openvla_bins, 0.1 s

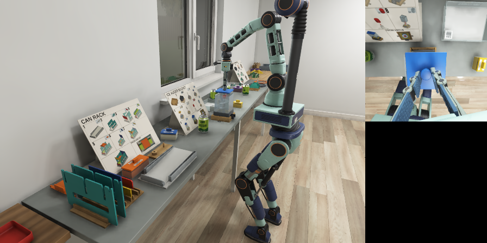R 314 -260 1734, 1 94 35, 23 -34 91, 28. Base. Camera 620, -2 -94 -35

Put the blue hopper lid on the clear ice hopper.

127 130 124 128 128 128 0 128 128 128
